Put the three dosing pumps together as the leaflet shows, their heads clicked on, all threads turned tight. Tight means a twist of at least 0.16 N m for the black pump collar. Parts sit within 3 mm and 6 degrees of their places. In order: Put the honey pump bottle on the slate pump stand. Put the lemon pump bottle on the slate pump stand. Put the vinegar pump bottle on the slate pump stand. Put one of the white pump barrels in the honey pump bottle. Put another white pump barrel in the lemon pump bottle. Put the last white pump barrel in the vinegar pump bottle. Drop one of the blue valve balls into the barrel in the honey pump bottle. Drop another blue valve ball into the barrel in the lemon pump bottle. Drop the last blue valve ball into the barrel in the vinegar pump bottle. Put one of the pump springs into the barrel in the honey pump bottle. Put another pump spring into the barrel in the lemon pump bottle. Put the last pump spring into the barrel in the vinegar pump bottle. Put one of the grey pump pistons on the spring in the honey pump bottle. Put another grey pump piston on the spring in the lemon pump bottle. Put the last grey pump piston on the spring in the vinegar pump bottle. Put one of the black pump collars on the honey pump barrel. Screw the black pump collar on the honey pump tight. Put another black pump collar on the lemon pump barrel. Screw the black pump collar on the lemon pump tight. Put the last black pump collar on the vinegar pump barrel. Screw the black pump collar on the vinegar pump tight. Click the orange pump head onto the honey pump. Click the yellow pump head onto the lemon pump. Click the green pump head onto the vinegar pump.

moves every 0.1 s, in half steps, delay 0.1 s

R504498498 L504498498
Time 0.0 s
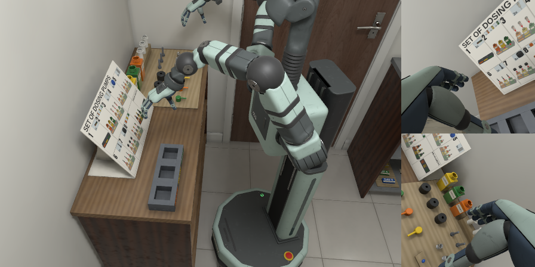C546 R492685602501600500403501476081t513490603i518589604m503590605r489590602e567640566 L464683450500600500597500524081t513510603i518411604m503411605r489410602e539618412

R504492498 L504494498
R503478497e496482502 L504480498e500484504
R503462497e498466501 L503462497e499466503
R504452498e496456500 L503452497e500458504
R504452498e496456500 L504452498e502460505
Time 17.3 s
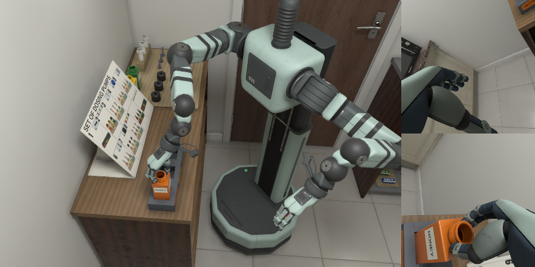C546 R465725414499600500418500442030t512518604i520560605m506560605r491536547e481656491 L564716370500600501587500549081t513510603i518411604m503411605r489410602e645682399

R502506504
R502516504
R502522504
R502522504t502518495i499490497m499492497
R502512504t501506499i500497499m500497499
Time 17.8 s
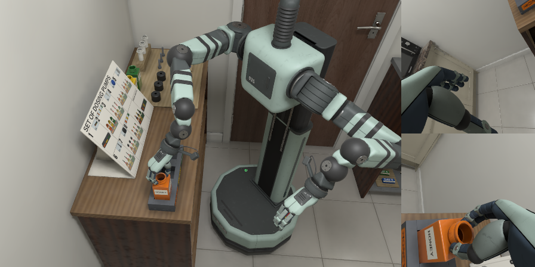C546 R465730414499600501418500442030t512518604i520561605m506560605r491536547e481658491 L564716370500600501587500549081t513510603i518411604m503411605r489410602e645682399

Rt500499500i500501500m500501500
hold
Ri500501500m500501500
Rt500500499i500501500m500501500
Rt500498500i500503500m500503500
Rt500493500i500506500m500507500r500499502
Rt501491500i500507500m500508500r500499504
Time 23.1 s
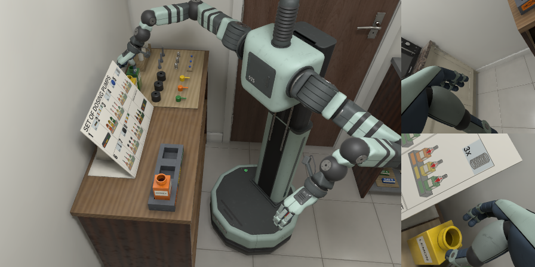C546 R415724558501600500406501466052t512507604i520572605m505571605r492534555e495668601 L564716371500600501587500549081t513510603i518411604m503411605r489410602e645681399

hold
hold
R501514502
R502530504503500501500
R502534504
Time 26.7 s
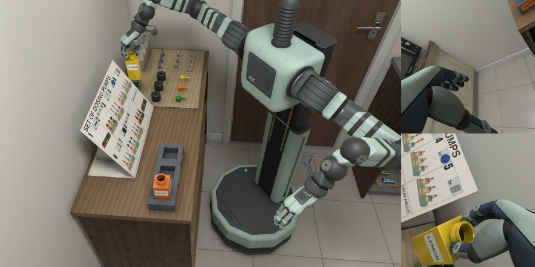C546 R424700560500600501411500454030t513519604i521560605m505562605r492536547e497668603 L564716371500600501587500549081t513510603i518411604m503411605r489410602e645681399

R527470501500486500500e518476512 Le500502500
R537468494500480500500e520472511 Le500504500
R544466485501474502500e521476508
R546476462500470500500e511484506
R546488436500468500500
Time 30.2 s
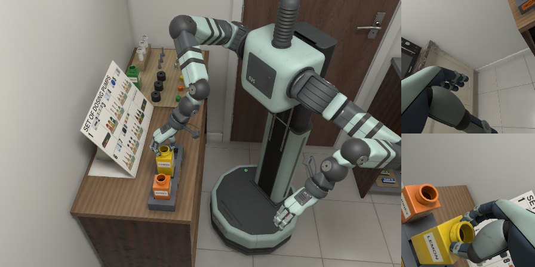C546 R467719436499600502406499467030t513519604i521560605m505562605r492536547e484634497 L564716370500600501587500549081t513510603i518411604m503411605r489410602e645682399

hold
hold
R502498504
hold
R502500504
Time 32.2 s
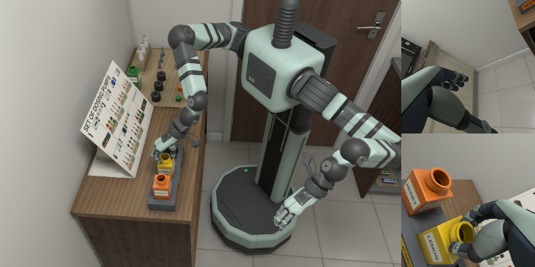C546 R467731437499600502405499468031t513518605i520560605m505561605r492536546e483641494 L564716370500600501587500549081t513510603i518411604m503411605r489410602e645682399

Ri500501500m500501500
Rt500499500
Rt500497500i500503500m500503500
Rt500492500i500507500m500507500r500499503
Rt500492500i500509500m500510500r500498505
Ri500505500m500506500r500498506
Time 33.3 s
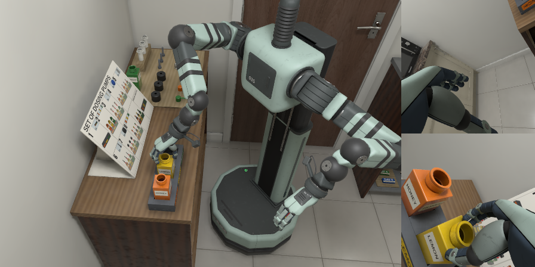C546 R467730437499600502405499468050t513508605i520570605m505571605r492534555e483641494 L564716370500600501587500549081t513510603i518411604m503411605r489410602e645682399

R494450511500494500500
R486434522500486500500
R473426543499476498500e471454583
R462428563501468497500m500501500e463458613
R458434573499464498500e467468627
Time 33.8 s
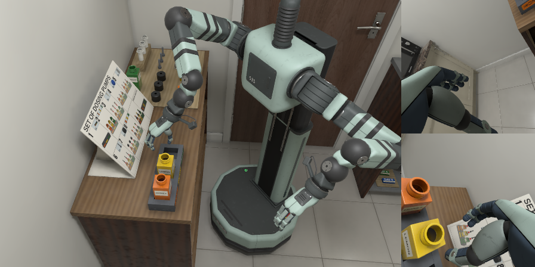C546 R462714443499600502411500455050t513508605i520570605m505570605r492534555e480631506 L565716370500600501587500549081t513510603i518411604m503411605r489410602e645682399

R459442580499464498500e474480634
R461448585500464500500e481492638
R466454590500464500500e490506638
R465460594500464500500
R467466598501466497500t500499500i500501500
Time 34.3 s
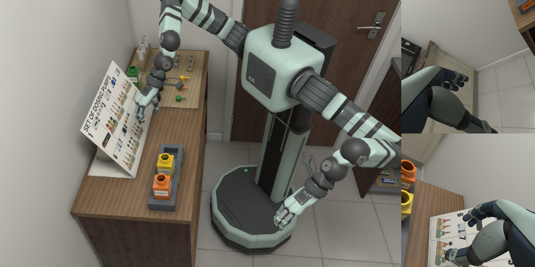C546 R451700466499600501431500428051t513508605i520570605m505571605r492534556e473627544 L564716370500600501587500549081t513510603i518411604m503411605r489410602e645682399

R467470602501468497500
R470476603500470500500
R470480605500472500500
R470486605502474499500
R472490604500478500500
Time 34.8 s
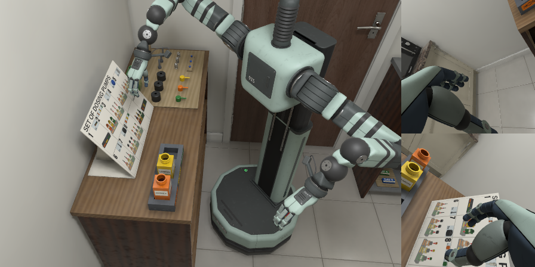C546 R442693493500600500455500411052t513507605i520571605m505571605r492534556e479636576 L564716371500600501587500549081t513510603i518411604m503411605r489410602e645682399

R472494604500480500500
R472500604502480499500e519544542
R472504604502482499500
R472508604502484499500
R474510604503486501500
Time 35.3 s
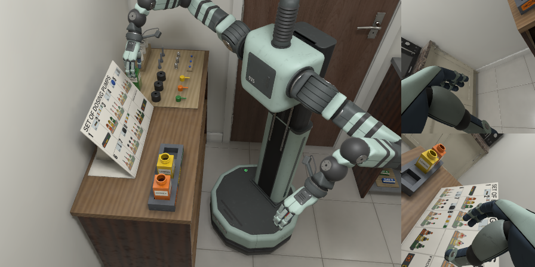C546 R434693522500600500472500404052t513507605i520571605m505571605r492534556e485649591 L564716371500600501587500549081t513510603i518411604m503411605r489410602e645682399

R474514604501488502500
R474520604500488500500
R473526602502490499500
R472528600503492501500
R473534597503492501500
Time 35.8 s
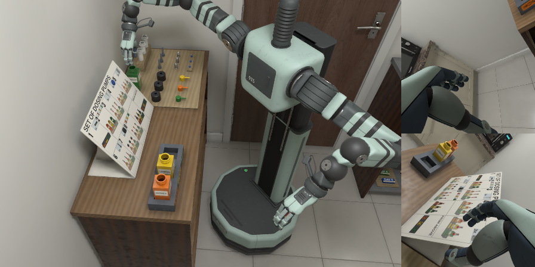C546 R426699550501600499483499402052t513507605i520571605m505571605r492534556e487652593 L564716371500600501587500549081t513510603i518411604m503411605r489410602e645682399

R474542593503494501500
R474550588503494501500e470480463
R476558583e468496464
R482566567501496502500e473522475
R488570547501496502500e479538487
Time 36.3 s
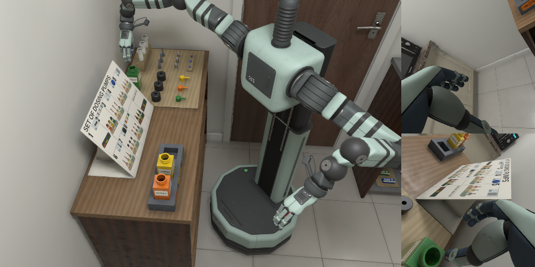C546 R418713574501600500488500401052t513507605i520571605m505571605r492534556e480648585 L564716371500600501587500549081t513510603i518411604m503411605r489410602e645682399

R496556526
R501536508
R502516499
hold
R502498499
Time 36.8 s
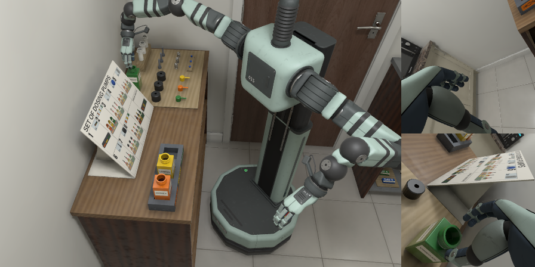C546 R417724579501600500489500401052t513507605i520571605m505571605r492534556e477655584 L564716371500600500587500549081t513510603i518411604m503411605r489410602e645682399

hold
R502502499
R504516498
R504530498
R503534501
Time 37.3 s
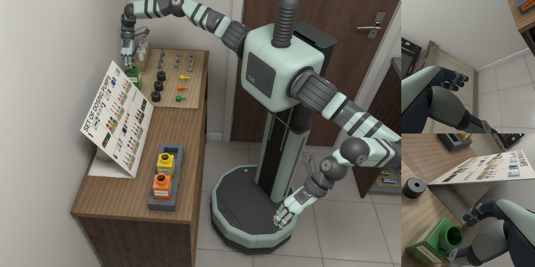C546 R417727578501600500489500401052t513507605i520571605m505571605r492534556e478656584 L564716371500600501587500549081t513510603i518411604m503411605r489410602e645682399

R503530501
R502518499
R502504499
hold
Rt500501500i500498500m500498500
Rt500505500i500495500m500495500
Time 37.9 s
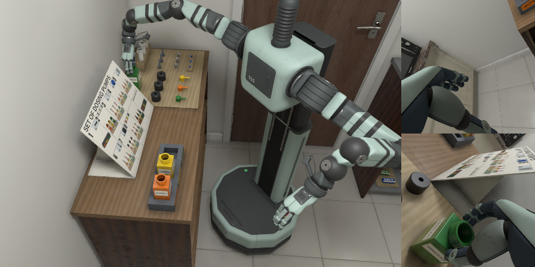C546 R417732578501600500489500401052t513507605i520571605m505571605r492534556e478659585 L564716371500600501587500549081t513510603i518411604m503411605r489410602e645682399

Rt500508500i500492500m500491500
Rt500511500i500490500m500490500
Rt500511500i500489500m500489500
Rt500509500i500495500m500495500
Rt500503499i500498499m500498499
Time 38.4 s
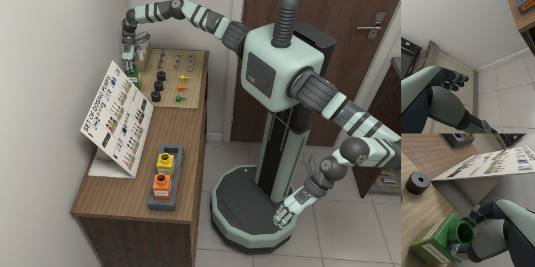C546 R417732578500600500489500401033t513516605i520561606m505561606r492534556e478659585 L564716371500600501587500549081t513510603i518411604m503411605r489410602e645682399

Rt501514496i499494498m500494497r500500498
Rt502523493i499489497m500489495
Rt502525492i499488497m499488495r500500497
Rt502525493i499486497m499487496
R504490498r500500498
R502482499r500500498
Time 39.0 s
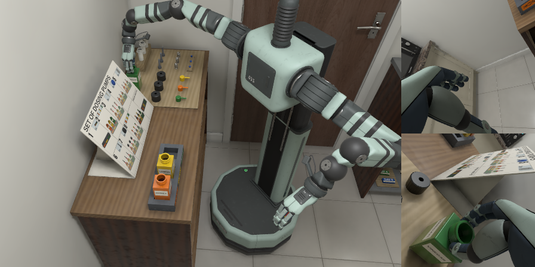C546 R417732578501600500489500401030t513518604i520561605m505560605r492534553e478659585 L564716371500600500587500549081t513510603i518411604m503411605r489410602e645682399

R502478499t502525492r500500498
R502480499t502523493i498489497m500489496r500500498
R504486498t502526492i498488497m500487496r500500498
Rr500500498
Rr500501498
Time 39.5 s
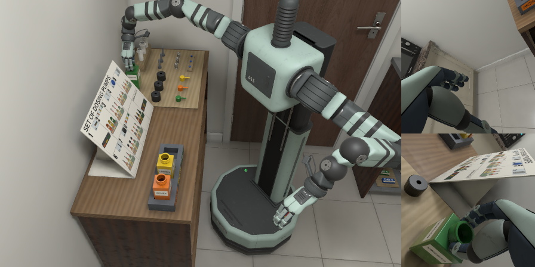C546 R417729578501600500489500401030t513517604i520560605m505560605r492534550e478657585 L564716371500600500587500549081t513510603i518411604m503411605r489410602e645682399

R503496501t502525492m500487495
R503494501
R504482498
R505464496r500501499
R509436490500496500500
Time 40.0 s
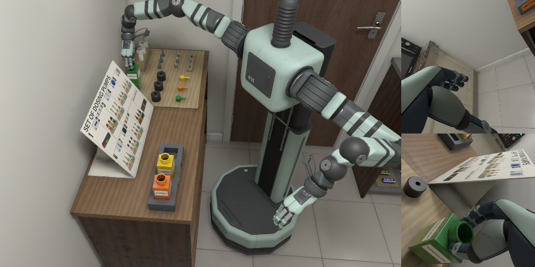C546 R417726578500600500489500401030t513517604i520560605m505560605r492535548e478656585 L564716371500600500587500549081t513510603i518411604m503411605r489410602e645682399

R515412480500494500500
R521400469500490500500
R527398462500488500500
R530400454500484500500
R532404449499480498500
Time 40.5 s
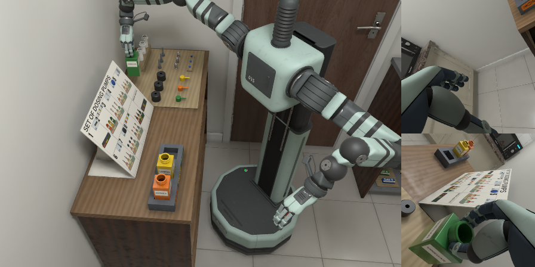C546 R421702571500600500497500400030t513517604i520560605m505560605r492536547e480643583 L564716371500600500587500549081t513510603i518411604m503411605r489410602e645682399

R534408443499478498500e523434479
R535412436500476500500e529434481
R539420430500474500500e521444473
R539430421500472500500
R540448412500472500500
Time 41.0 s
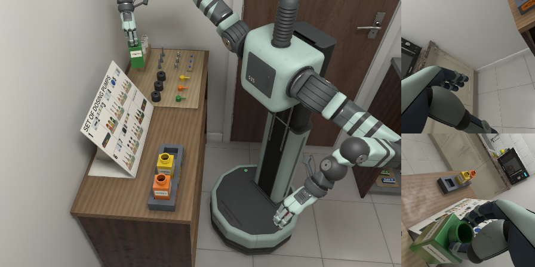C546 R430679554500600500520500402030t513517604i520560605m505560605r492536547e487626577 L564716371500600500587500549081t513510603i518411604m503411605r489410602e645682399

R540466403499474498500
R541486401499480498500
R538506400500484500500
R537522402e476544520
R536534405
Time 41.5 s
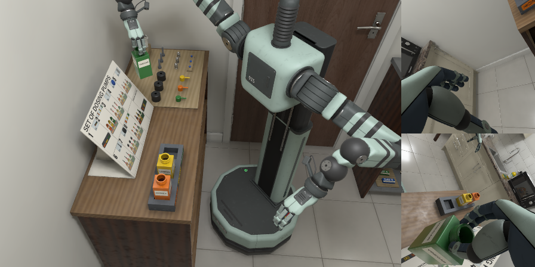C546 R441675526500600501540501408029t514518604i520558605m505560605r492536547e488623575 L564716371500600501587500549081t513510603i518411604m503411605r489410602e645682399

R534542408498504501500
R534546408498510501500
R535548408497514499500t500524492r499501500
R536550409497518499500
R537552411498522501500
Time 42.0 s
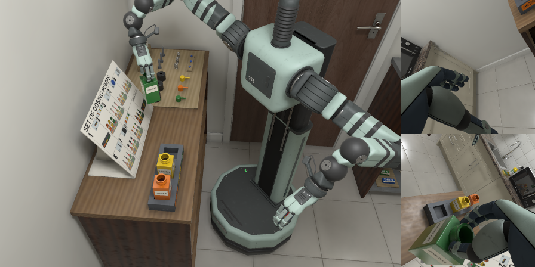C546 R451688501500600502533502406029t514518604i520558605m505560605r491536547e481634577 L564716371500600501587500549081t513510603i518411604m503411605r489410602e645682399

R537554411498526501500
R538554413498528501500
R538554413498530501500
R538556413496530502500
R538556417496532502500
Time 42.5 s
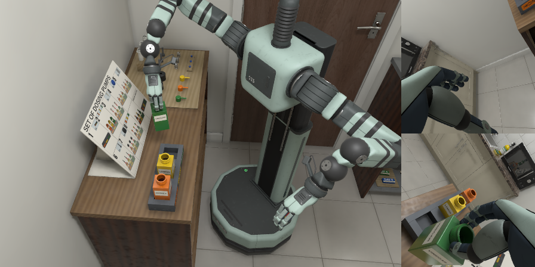C546 R461703476500600502509502400029t513518604i520558605m505561606r491536547e474636567 L564716371500600501587500549081t513510603i518411604m503411605r489410602e645682399

R535558427498530501500
R530556440498526501500
R518546466498516501500
R504532489
R499518503
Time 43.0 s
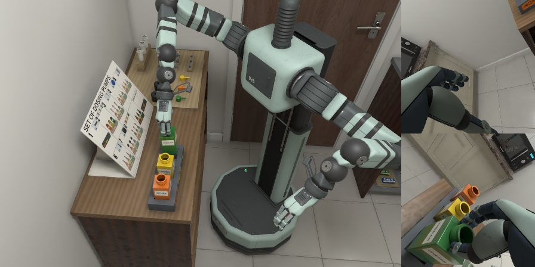C546 R469718461500600502489502401029t513518604i520558605m505561606r491536547e468637548 L564716370500600501587500549081t513510603i518411604m503411605r489410602e645682399

hold
hold
R501496502500502500500
hold
hold
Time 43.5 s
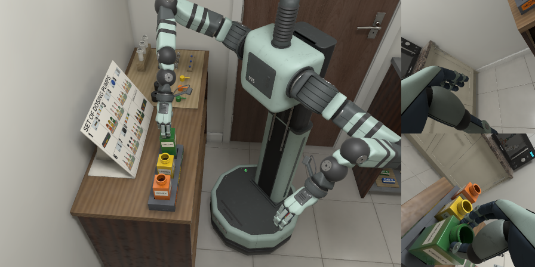C546 R469719461500600501488501401029t513518604i520558605m505561606r491536547e468638547 L564716371500600501587500549081t513510603i518411604m503411605r489410602e645682399

R503500503497504503500
R507502501496510506500
R507510501498510505500
R507518501497506503500
R505522502
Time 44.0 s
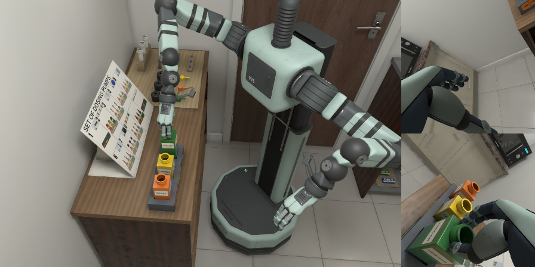C546 R470721461496600500482499402029t513518604i520558605m505561606r491536547e468638546 L564716371500600501587500549081t513510603i518411604m503411605r489410602e645682399

R502520504t501524493m500485494e492520497
R500514504
hold
hold
hold
hold
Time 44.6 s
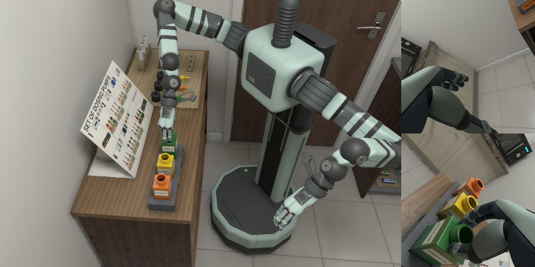C546 R470725461496600499482498402029t513518604i520558605m506560605r491536547e466642546 L564716371500600501587500549081t513510603i518411604m503411605r489410602e645682399

R501506502
R501518502
R501522502
R501522502t501519495i499493498m499489496
R502512504t500507499i500498500m500496499
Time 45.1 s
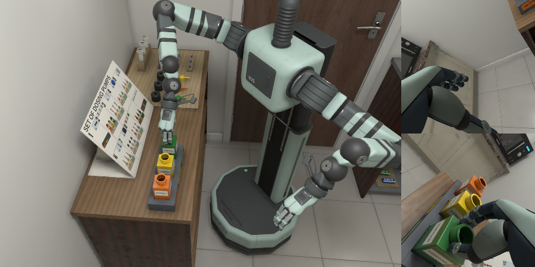C546 R470728460496600499481498402029t513518604i520558605m506560605r491536547e465644545 L564716371500600501587500549081t513510603i518411604m503411605r489410602e645682399

Rt500499500i500501500m500501500
R502500504500502500500
Rt500499500i500501500m500501500
Ri500501500
Rt500497500i500503500m500503500
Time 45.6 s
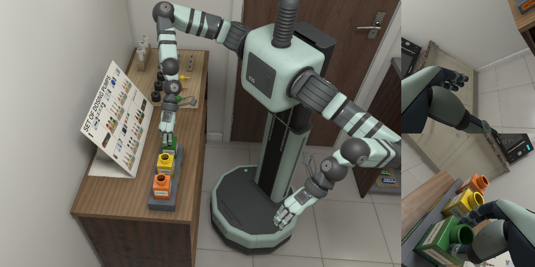C546 R470730460496600499481498402034t513515604i520560605m506563606r491536547e465645544 L564716370500600501587500549081t513510603i518411604m503411605r489410602e645682399

Rt500494500i500507500m500506500r500499502
Rt500492500i500509500m500509499r501498505
Rt500495500m500506500r501498505
Ri500504500m500502500r500499505
Rr500499504
R501496502
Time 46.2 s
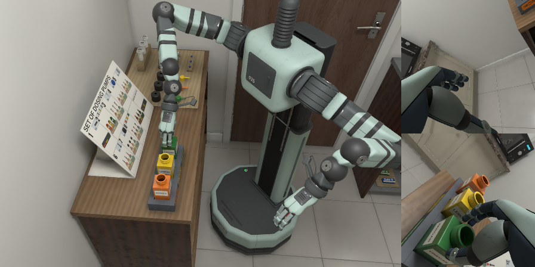C546 R470730460496600499481498402049t513508604i520569605m506571605r492534552e465645544 L564716370500600501587500549081t513510603i518411604m503411605r489410602e645682399

R501484502
R500470504r500500501
R498458514500502500500
R491454528500506500500t500501500m500499500
R478464558500510500500
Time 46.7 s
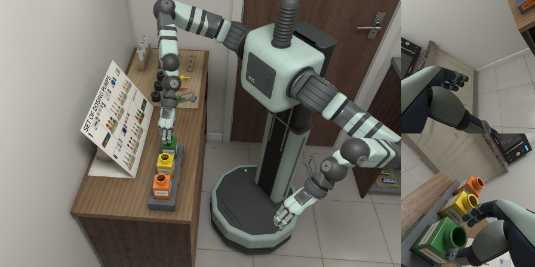C546 R470725461496600499480498402049t513508604i520569605m506570606r492534555e466641547 L564716370500600501587500549081t513510603i518411604m503411605r489410602e645682399

R468476586500512500500t500502500i500499500e519510597
R463488604499514498500
R460496608499516498500m500499500
R461502605500518500500t500504500i500498500m500497499
R463504604500520500500t500501500i500499500m500498500
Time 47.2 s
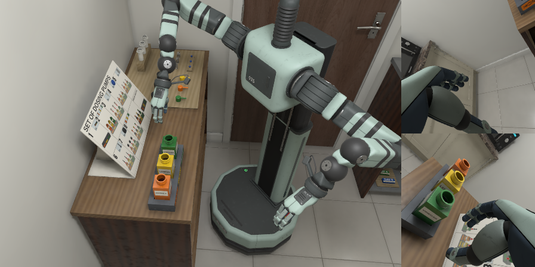C546 R461719484497600499468498405047t513510604i520569605m506569606r492534555e473644572 L564716371500600501587500549081t513510603i518411604m503411605r489410602e645682399

R465504603502520499500t500504500i500498500m500498500
R466504605501522497500t500501500i500499500m499500500
R466506605499524498500t499500500m499500500
R466506605500524500500t500499500m500499500
R466506605502524499500
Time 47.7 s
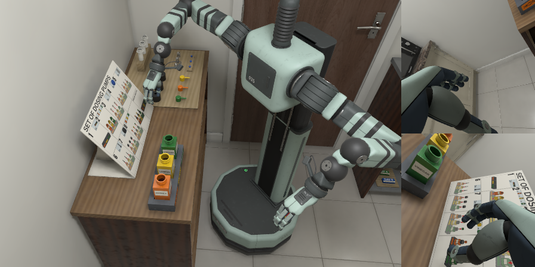C546 R450720512497600498450497414042t513513604i520567605m505567605r492534555e488664597 L564716371500600501587500549081t513510603i518411604m503411605r489410602e645682399

R466504605502526499500m501500500
R469502606502528499500t500501500i500499500m500499500
R469502608502528499500e545534517
R469502608502530499500t500505500i500498500m500498500e541506519
R469500608502530499500t500501500m500499500e537492519
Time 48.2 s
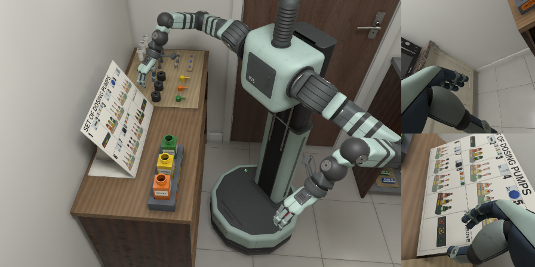C546 R441722540498600499430498428041t513512604i520566605m505566605r492534555e503683604 L564716371500600501587500549081t513510603i518411604m503411605r489410602e645682399

R469498608502530499500t500503500i500498500m500498500e533492516
R471498607502532499500t500499500i500499500m499500500e527492512
R473496606502532499500m500501500
R474496608502532499500m500501500e517492508
R476494607502532499500e512484508
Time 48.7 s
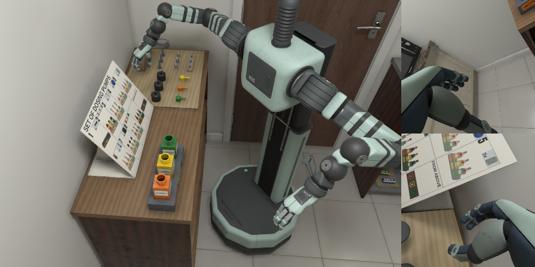C546 R432722570499600500412499452038t513514605i520564605m505564605r492534555e511682608 L564716371500600501587500549081t513510603i518411604m503411605r489410602e645681399

R476492607502534499500
R477492606503534501500
R479494606503532501500
R479494606500532500500
R480498603500532500500
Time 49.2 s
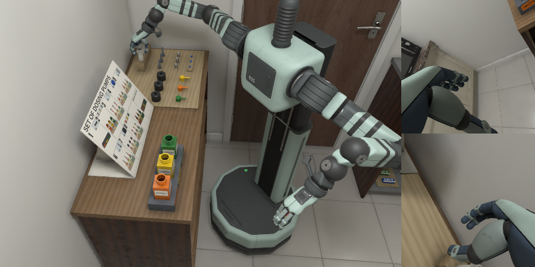C546 R425720600500600501402500481039t513514605i520564605m505565605r492534555e512678609 L564716371500600501587500549081t513510603i518411604m503411605r489410602e645682399

R484506591502528499500
R488514571502524499500
R494520540503514501500
R499522513503506501500
R503512501e502512499
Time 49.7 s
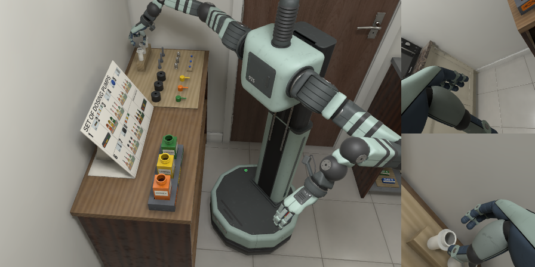C546 R420723621501600500400501505039t513514605i520564605m505565605r492534555e508675608 L564716371500600500587500549081t513510603i518411604m503411605r489410602e645682399

hold
R502500499
hold
R502500499
R502510499
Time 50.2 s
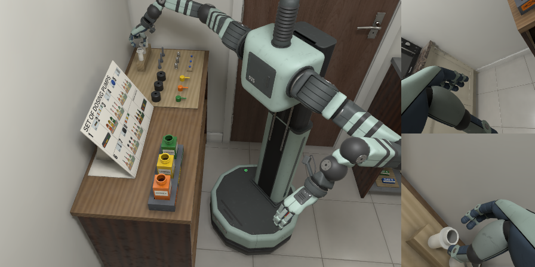C546 R420725621501600501400500506039t513514605i520564605m505565605r492534555e508677608 L564716371500600500587500549081t513510603i518411604m503411605r489410602e645682399

R502524499
R502528499
R502524499
R502512499
hold
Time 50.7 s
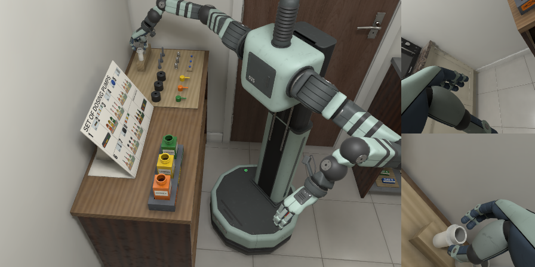C546 R420731621501600501400501505039t513514605i520564605m505565605r492534555e509678608 L564716371500600500587500549081t513510603i518411604m503411605r489410602e645682399

hold
R503498501t500502500i500498500m500498500
Rt500505500i500495500m500495500
Ri500495500
Rt500505500i500495500m500495500
Rt500504500i500495500m500495500
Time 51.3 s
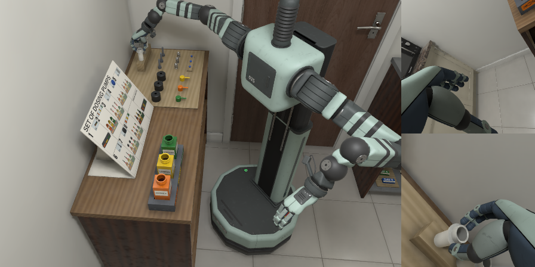C546 R420731621501600501400500505031t513517605i520561605m505561605r492534555e509678608 L564716371500600500587500549081t513510603i518411604m503411605r489410602e645682399

Rt500504500
Rm500499500
Rt501509498i499495499m500496499r500500499
Rt501515496i499492498m500493498r500500497
Rt501515495m500493497
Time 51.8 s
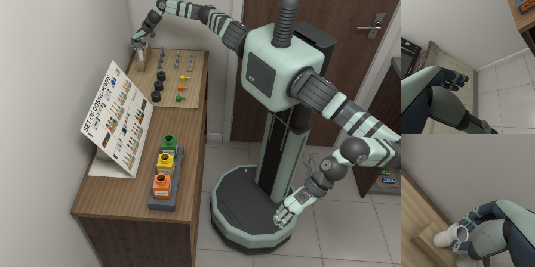C546 R420731621501600501400500506022t513522605i520556606m505557605r492534555e509678608 L564716371500600500587500549081t513510603i518411604m503411605r489410602e645682399

R502496499t501513497i499491498
R502484499t501508498i499494499m500496499r500500498
R502470499t500505499i499495499m500497500r500500498
R502456499t500505499i499497499m500498500r500500498
R502448499t500503499m500499499r500501498
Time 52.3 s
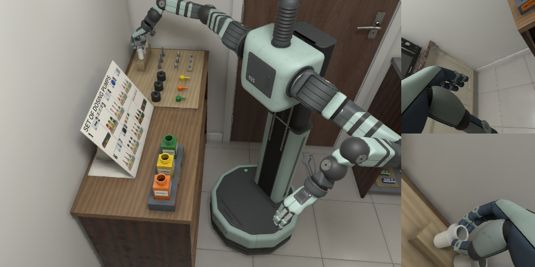C546 R420728621500600501400500505020t513523604i520556606m505555605r492534552e509677608 L564716371500600500587500549081t513510603i518411604m503411605r489410602e645682399

R502454499m500499499
R502464499i500497499r500501500
R502480499m500499500
R501492502t501506499i500497499m500498500
Rt501508498i499496499
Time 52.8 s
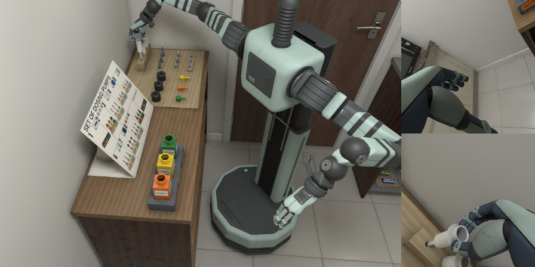C546 R420718621500600501400500505021t512522604i520555605m505555605r492535550e507675608 L564716371500600500587500549081t513510603i518411604m503411605r489410602e645682399

Rt501508499m500497499r500500499
Rt501507499r500501498
Rt501506499
R503498497t501505499m500498499
R505498496t501504499i500497499m500499499r500500501
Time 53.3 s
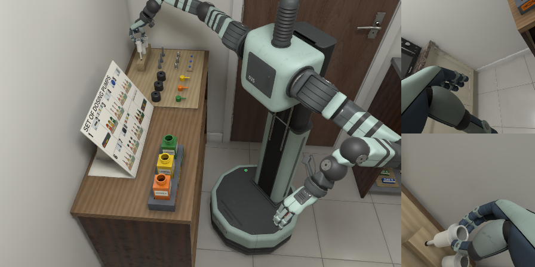C546 R420718621501600501400500506021t513522604i520556605m505555605r492536549e507674608 L564716371500600500587500549081t513510603i518411604m503411605r489410602e645682399

Rt500504499r500499501
Rm500499500r500499502
Rt500505499
Rt501507499i499496500m500498500
R501492497m500497499r500500499
